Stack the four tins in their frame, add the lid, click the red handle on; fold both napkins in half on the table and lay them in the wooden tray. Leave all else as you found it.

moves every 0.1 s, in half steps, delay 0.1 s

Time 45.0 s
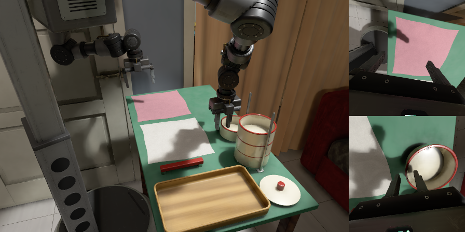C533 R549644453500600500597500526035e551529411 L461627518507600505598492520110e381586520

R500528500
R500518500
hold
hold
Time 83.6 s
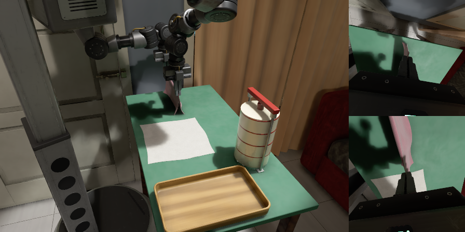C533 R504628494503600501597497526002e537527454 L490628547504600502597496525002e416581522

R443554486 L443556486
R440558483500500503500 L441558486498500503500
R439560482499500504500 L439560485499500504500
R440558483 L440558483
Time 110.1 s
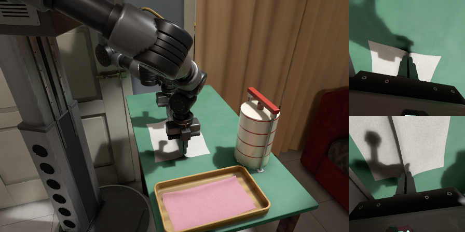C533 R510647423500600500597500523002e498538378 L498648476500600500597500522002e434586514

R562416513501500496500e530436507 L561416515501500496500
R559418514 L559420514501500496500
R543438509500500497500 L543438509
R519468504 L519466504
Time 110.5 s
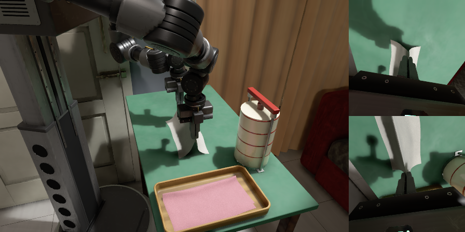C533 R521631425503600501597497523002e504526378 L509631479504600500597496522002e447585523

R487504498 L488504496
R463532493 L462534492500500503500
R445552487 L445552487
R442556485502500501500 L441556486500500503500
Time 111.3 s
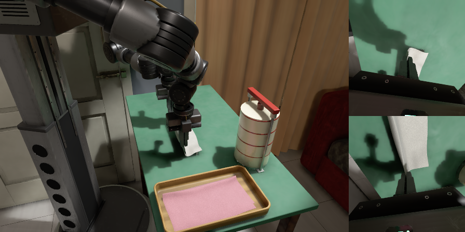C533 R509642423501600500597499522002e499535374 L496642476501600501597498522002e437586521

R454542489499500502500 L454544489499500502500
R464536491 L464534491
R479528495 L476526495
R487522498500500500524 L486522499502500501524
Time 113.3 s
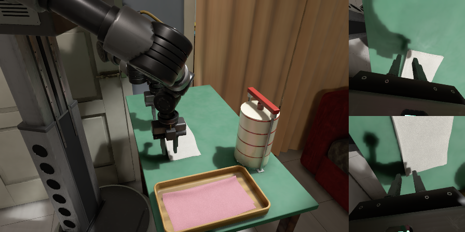C533 R497646420500600500597500522030e497539371 L485647473500600500597500522030e430585522

R502518504 L508516503
R504534505 L512534504
R502538504 L509538501
R500528500 L502530501
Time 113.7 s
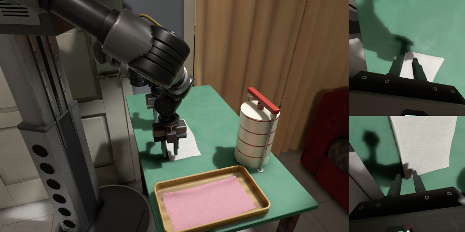C533 R498651421500600500597500522030e496541373 L487651474500600500597500523030e428585518

R500516500 L500516500
hold
hold
R500500500500500500470 L500502503500500500470
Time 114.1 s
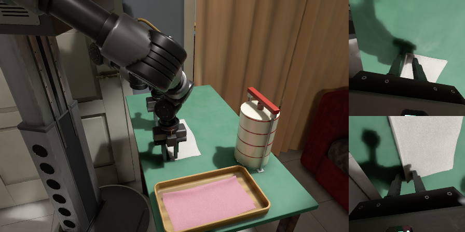C533 R498654421500600500597500522030e494544374 L487654474500600500597500522030e426585514

hold
R500500500
hold
hold
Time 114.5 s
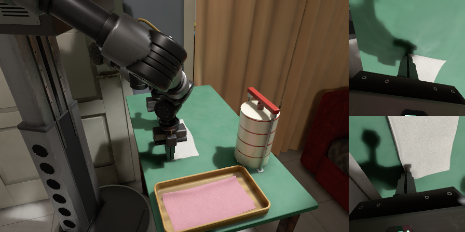C533 R498654421500600500597500522002e494544374 L486654474500600500597500522002e425585514

hold
L501500498
R500490500e507488500 L501490498
R500482500 L500482500
R502484501 L500484503
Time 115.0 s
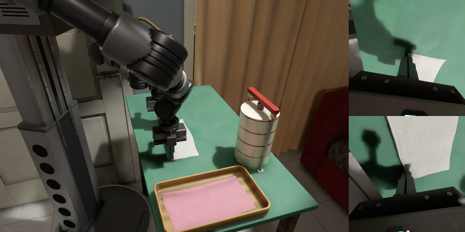C533 R498652421500600500597500522002e495543374 L487652474500600500597500522002e426585514

hold
R500498500
hold
hold
hold
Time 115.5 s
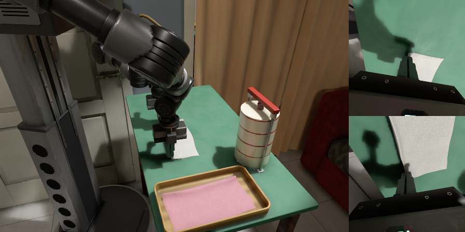C533 R498651421500600500597500522002e496542374 L487651474500600500597500522002e427585516

R507480500500504500500 L510480500498504499500
R514458501500510500500 L526456499500510497500
R523436499500516500500 L547436497500516493500
R527426497502520501500 L564426497500520490500
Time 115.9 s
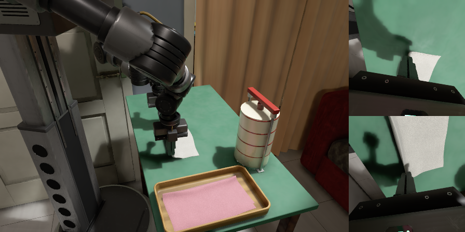C533 R499647421501600500598500519002e497539372 L489647474501600500598499520002e430585519

R532418494500522500500 L575418496499522487500
R532416494500524500500e525444483 L576414494499524487500
R532412494499526502500e525440486 L576412494499526487500
R532412494499526502500e522440487 L578414495499524487500
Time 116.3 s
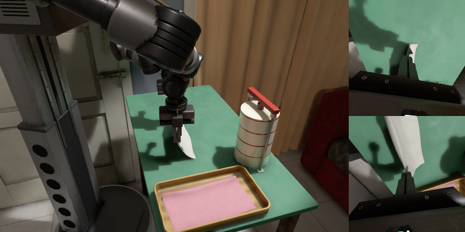C533 R505631420501600500600499505002e501530368 L503631473509600499599491505002e446584527

R534414495500524500500e518442486 L579414493501524486500
R531418495500522500500 L576416494499524487500
R525432496500520500500 L562430496500520490500
R518450496500514500500e511458495 L545450496500514493500
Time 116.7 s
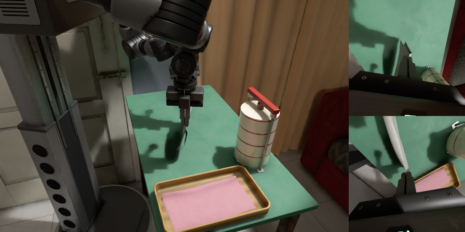C533 R511614419500600500599500488002e505518365 L518614472518598497598482488002e460582527

R510472497500508500500e509468501 L524472498502508494500
Re504484501 L508488499
hold
L500500500
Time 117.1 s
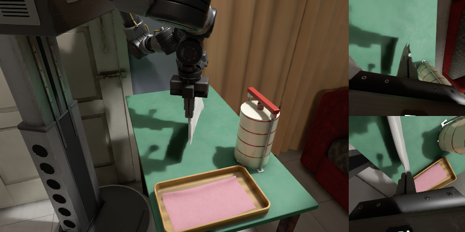C533 R514607418500600500598500481002e507512364 L524607472521598496596478481002e465582525

R500500500
hold
hold
hold
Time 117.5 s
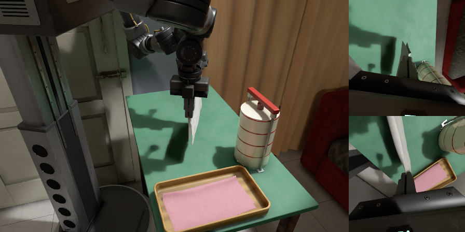C533 R514607418500600500598500481002e507512364 L524607472521598496596478481002e465582525

hold
hold
hold
B500500493
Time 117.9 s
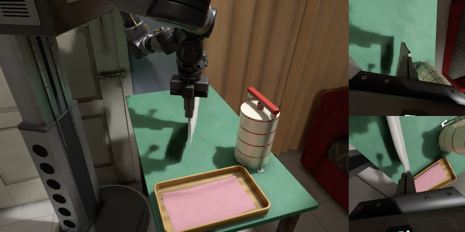C533 R514607419500600500598500481002e507512364 L524607472521598496596478481002e465582525

B500500480
B500500463
R498500496 B500500448
L499498494 B500500437
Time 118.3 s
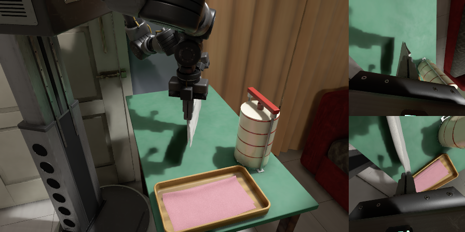C533 R512607414500600500597500476002e502512360 L525607466521598495595478477002e469582522

R499500494500502500500 B500500429
L500500497 B500500425
B500500425
B500500430
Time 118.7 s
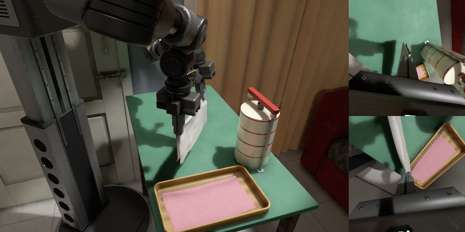C533 R504607394500600500590500457002e484512343 L527607443520598491588478459002e483582509

B500500437
R499500502 B500500448
B500500462
B500500479
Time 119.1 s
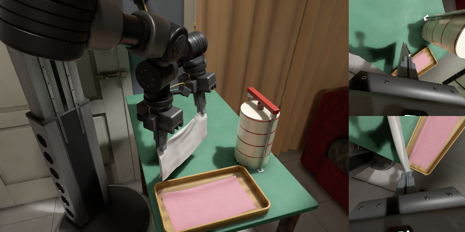C533 R493607378500600500581500441002e464512332 L524607422518598488579478443002e493582495

L502500504
R502500504 L501500506
hold
hold
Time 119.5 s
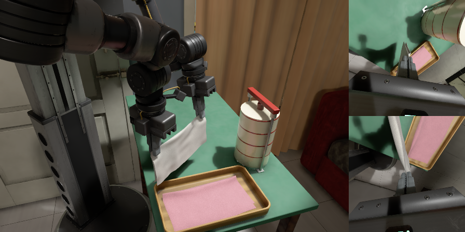C533 R490607375500600500579500438002e459512330 L523607418517598487577478440002e495582492

hold
hold
hold
hold
